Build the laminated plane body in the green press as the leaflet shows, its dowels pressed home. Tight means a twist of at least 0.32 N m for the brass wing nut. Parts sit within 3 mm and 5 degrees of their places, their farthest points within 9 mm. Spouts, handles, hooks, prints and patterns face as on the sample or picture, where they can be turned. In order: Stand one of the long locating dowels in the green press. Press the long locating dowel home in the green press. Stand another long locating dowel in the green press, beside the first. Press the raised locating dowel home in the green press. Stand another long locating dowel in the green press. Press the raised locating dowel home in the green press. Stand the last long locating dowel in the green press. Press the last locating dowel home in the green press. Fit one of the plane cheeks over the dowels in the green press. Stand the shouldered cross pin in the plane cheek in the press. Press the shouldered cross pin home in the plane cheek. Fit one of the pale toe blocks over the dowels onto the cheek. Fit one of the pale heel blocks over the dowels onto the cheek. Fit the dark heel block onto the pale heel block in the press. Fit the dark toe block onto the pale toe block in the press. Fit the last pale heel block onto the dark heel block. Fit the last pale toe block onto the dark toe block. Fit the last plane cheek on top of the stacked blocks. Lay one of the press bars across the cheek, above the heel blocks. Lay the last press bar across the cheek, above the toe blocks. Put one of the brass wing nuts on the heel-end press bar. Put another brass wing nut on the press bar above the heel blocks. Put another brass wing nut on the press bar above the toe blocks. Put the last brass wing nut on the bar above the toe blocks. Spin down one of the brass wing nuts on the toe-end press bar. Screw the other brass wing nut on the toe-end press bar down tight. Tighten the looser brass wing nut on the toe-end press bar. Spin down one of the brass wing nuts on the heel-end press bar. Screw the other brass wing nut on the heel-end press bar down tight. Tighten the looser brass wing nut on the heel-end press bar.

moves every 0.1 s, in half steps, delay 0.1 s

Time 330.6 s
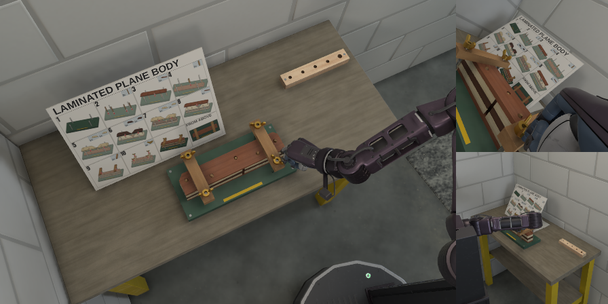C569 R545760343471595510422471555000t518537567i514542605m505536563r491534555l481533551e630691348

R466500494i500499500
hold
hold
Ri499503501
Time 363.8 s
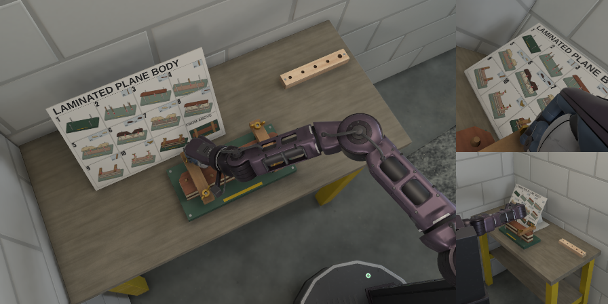C569 R482762345472595510421471555000t518537568i515537603m505536563r491534555l481533551e576704337

R479502497i498509502
R479500499i498511503
R478500501i498512503
R478502503i497514504
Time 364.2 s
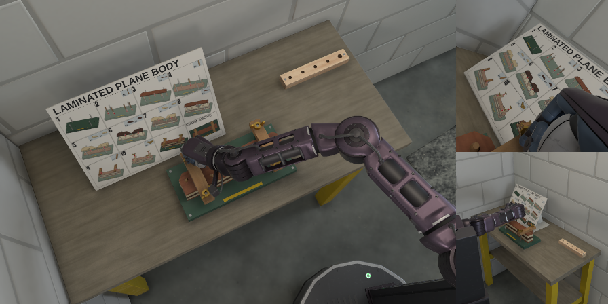C569 R480762346472595510421471554000t518536568i515534602m505536563r491534555l481533551e574704336

R481502506i497515504
R482504510i497516504
R483504514i497517504
R496504499
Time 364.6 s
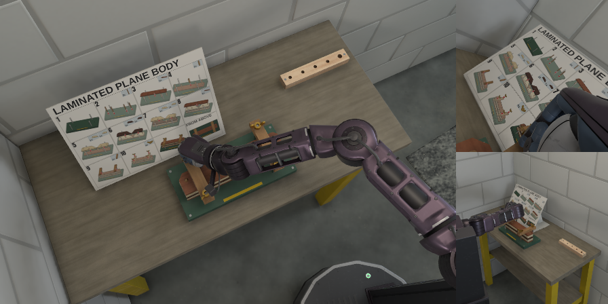C569 R478762346471595510421471554000t518536568i516533602m505536563r491534555l481533551e572704334

hold
hold
Ri497516504
Ri497516504
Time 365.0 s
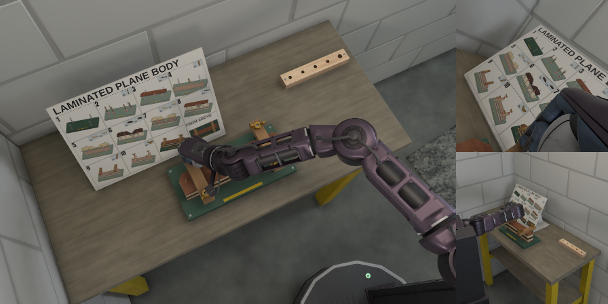C569 R479762345471595510421471554000t518536568i515535603m505536563r491534555l481533551e573704335

Ri497516504
Ri497516504
R492504510i497516504
R488506519i497516504
R486506528i497516504
R485508534
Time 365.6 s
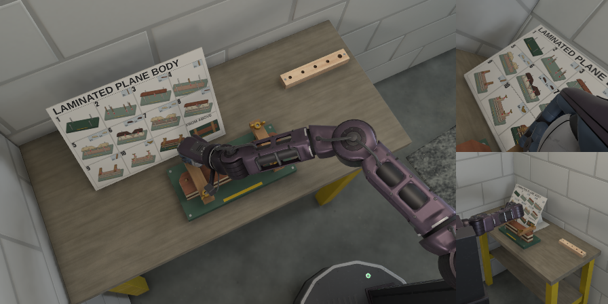C569 R478762346471595509421471554000t518535568i516531601m505536563r491534555l481533551e572705334

R487508534
Ri496521506
hold
hold
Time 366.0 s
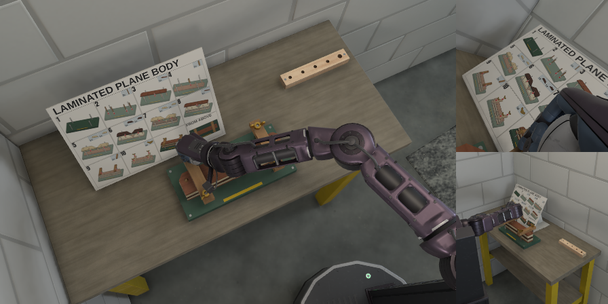C569 R477762347471595509421470553000t518535568i516529600m505536563r491534555l481533551e571705334

R496508534
R496508544
R498508544i496523507
Ri496523507
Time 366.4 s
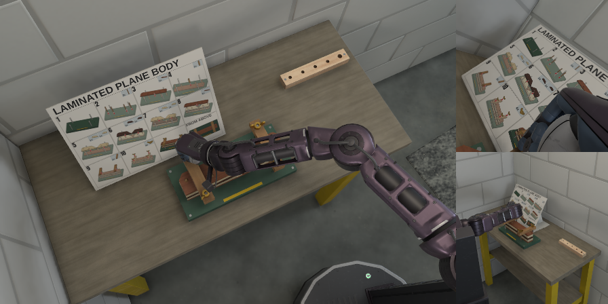C569 R476762348471595509420470553000t518535568i517528599m505536563r491534555l481533551e571705333

Ri496524508
Rt500501500i496525507
Ri496525507
Ri496526507
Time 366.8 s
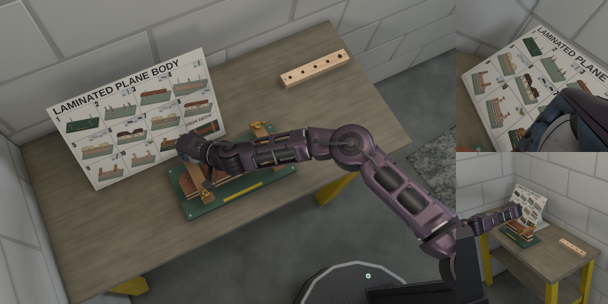C569 R476762348470595509421470553000t518535568i517528599m505536563r491534555l481533551e571705333

R504508542
R507508546
R511508547i494531512
R512508544i493536515
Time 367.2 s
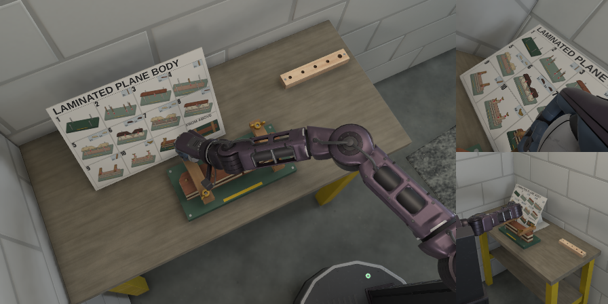C569 R476761350471595510421470553000t518536568i518523592m505536563r491534555l481533551e571705334

Rt500501500i494531511
Ri500498500
Ri502486497
Ri502484497
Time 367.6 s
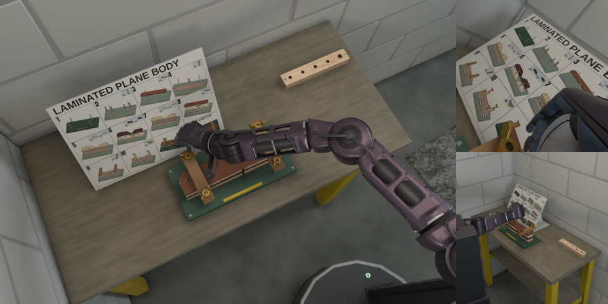C569 R477763356472595510421471554000t518537568i512553607m505537563r491534555l481533551e572705335

R508496498i501493498
R512498497i500497499
R513498493i501497499
R513496493i500497500
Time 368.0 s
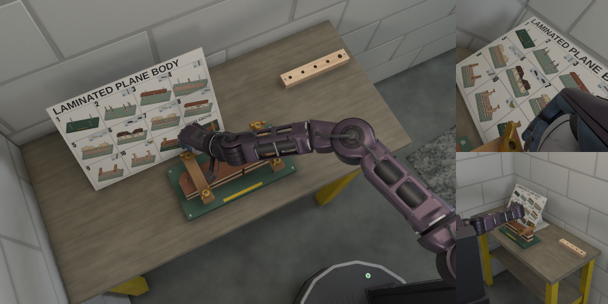C569 R478763354472595510421471554000t518537568i514542604m505536563r491534555l481533551e573705335

R513494493i500498500
R513494493i500498500
R513496493i500501500
R513498495i500501500
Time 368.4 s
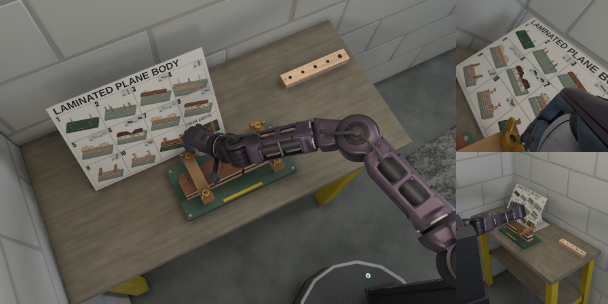C569 R481762353471595510421471554000t518537568i515539604m505536563r491534555l481533551e576704337

R513500495
R514498497
R513498495i500501500
R511498493
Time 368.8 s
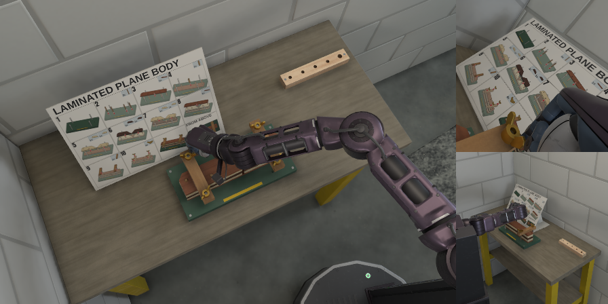C569 R483762353471595510421471554000t518537568i515538604m505536563r491534555l481533551e578704338

R510500491i500501500
R510500491i500501500
R512500489
R510498489
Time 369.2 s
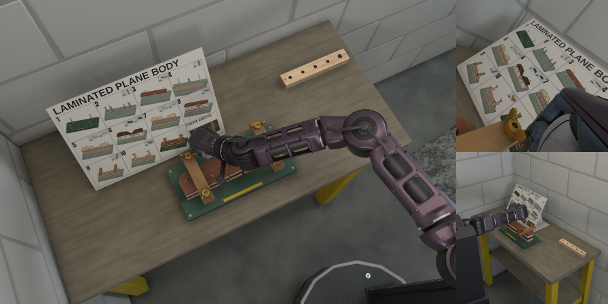C569 R485762351471595510421471554000t518537568i515538604m505536563r491534555l481533551e579703339

R507498486
R504500483
R504500481i499501500
R501500479i499501500
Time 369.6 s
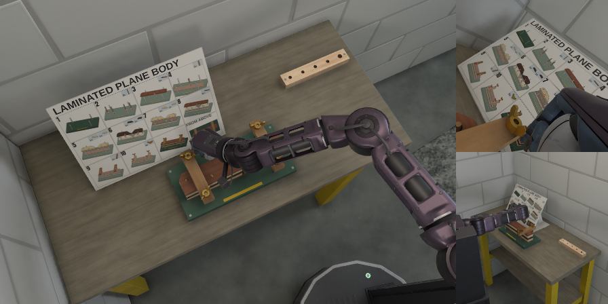C569 R486762351472595510422471555000t518537568i515541605m505536563r491534555l481533551e581703340

R498500476
R494500473
R491500471i501496499
R487500470i501494498
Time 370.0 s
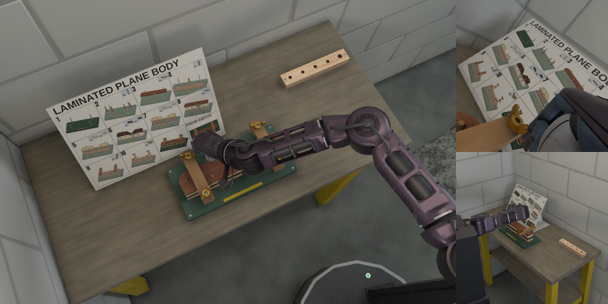C569 R487762350472595511422471555000t518537568i514545606m505536563r491534555l481533551e581703340

R484500467
R499500494500500500500i501494498 B500500500
R499500494i501493498
Ri501493498
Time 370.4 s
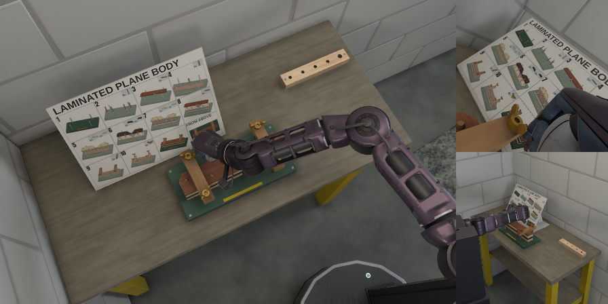C569 R487762350472595511423471556000t518537568i514544606m505536563r491534555l481533551e581703340

Ri501493498
Ri501492497
Ri502491497
Ri502491496
R498498482
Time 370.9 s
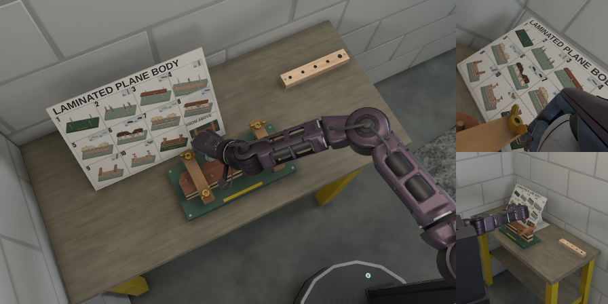C569 R487762350472595511423471556000t518537568i514543605m505536563r491534555l481533551e581703340

R496498472i501491496
R492498465i501489495
R491498461i502489496
Ri502487496
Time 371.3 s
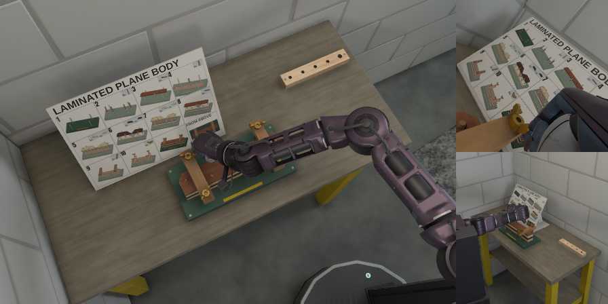C569 R487762349472595512423471557000t518537568i513546606m505536563r491534555l481533551e580703340

R490498467i503485495
Ri503481494
hold
Ri504480493
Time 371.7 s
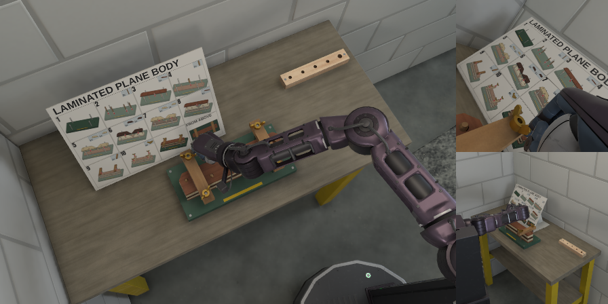C569 R487762349472595512424471558000t518537568i513550607m505536563r491534555l481533551e580703340

R490500467i504479493
R489500460i504478492
R488500456i504477492
R488500456i505476491
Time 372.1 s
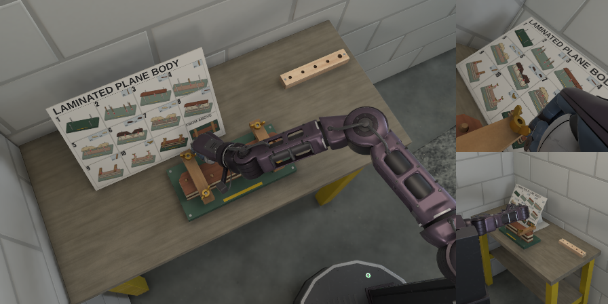C569 R487762348472595512424470558000t518537568i513549607m505536563r491534555l481533551e580703340

Ri505475490
Ri505475490
Ri505474489
R488500458i505474489
